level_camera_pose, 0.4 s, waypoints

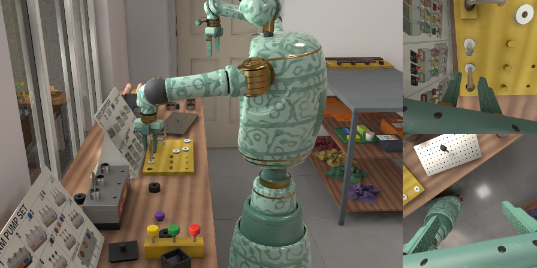R 56 442 2170, 0 100 0, 33 0 95, 110. L -212 738 1677, 0 100 0, 98 0 -22, 29. Base. Camera 807, 0 37 93, 100 0 0
R514611792500600500533500595110 L447685669500600500598500478029 B500500500

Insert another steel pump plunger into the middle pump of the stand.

R514611793 L447684669500600500598500478000
